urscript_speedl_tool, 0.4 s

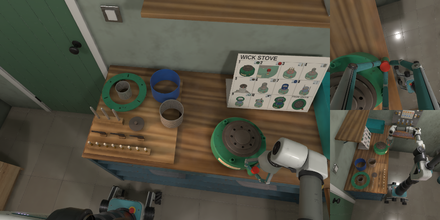R 356 945 172, 0 100 0, -79 0 -61, 30, tips 0 -20 200, 19 11 199, -17 12 200. Base. Camera 1893, -4 89 45, 100 4 0

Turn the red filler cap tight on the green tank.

speedl(in_tool([0.002, 0.001, 0.002, 0.00, 0.00, 0.43]), a=5)
rq_move(238)
set_thumb([0.000, 0.003, -0.010])
set_index([-0.034, -0.020, -0.010])
set_middle([0.039, -0.020, -0.013])
set_base([0.000, 0.000, 0.000])
